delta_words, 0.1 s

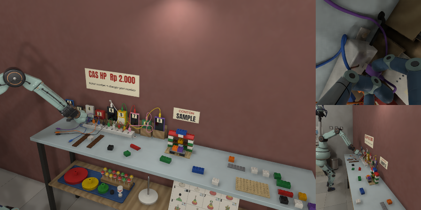R -486 788 1491, 27 67 70, 23 -74 63, 25, tips 0 27 100, 16 6 131, -14 10 131. Base. Camera 829, 1 39 92, 100 -4 0

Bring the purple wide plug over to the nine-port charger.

R down 1 tipaway 0 close 15t500500500i491500496m508496495 B500500500
